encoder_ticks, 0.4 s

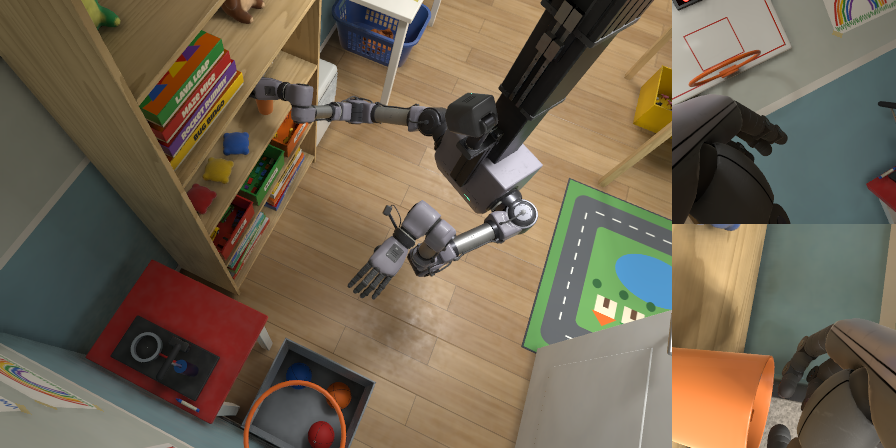R joints 33 53 96 -4 -85 -16, 479 -715 293, -17 -84 -52, 96 -26 11, 12, tips 16 27 109, 22 65 109, 5 44 73, -11 40 65, -27 37 59. L joints 76 -10 101 157 110 -168, 626 127 481, 52 -2 -86, -80 -37 -47, 96, tips 15 12 123, 26 -105 124, 5 -106 125, -16 -106 122, -40 -102 103. Torso joints 298. Base. Camera 941 339 1639, -27 -30 -92, -83 56 6
2421,2654,3138,2003,1076,1863,12,16,27,109,22,65,109,5,44,73,-11,40,65,-27,37,59,2912,1934,3198,3834,3300,135,96,15,12,123,26,-105,124,5,-106,125,-16,-106,122,-40,-102,103,298,0,0,2048

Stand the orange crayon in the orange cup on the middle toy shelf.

2434,2652,3148,2004,1059,1852,11,16,28,109,23,64,110,5,44,74,-11,40,66,-27,37,59,2912,1934,3198,3834,3299,136,96,15,12,123,26,-105,124,5,-106,125,-16,-106,122,-40,-102,103,298,0,0,2048
